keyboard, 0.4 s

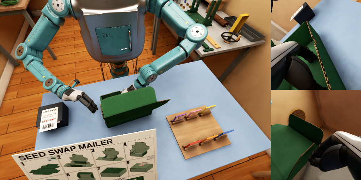R -178 501 249, 69 58 -44, 48 -82 -31, 0, tips 14 49 122, 22 52 125, 5 50 124. L -39 651 377, -1 100 -1, 89 1 45, 86, tips 15 5 124, 21 -96 126, 4 -97 124. Base. Camera 667, 0 82 57, 100 0 0

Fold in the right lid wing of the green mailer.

R> a3 f5 w11 i8 e2 j10 z5 thumb -4 -35 17 index 3 23 10 middle -1 14 6 L> r45 x4 index 0 1 0 middle 0 1 0
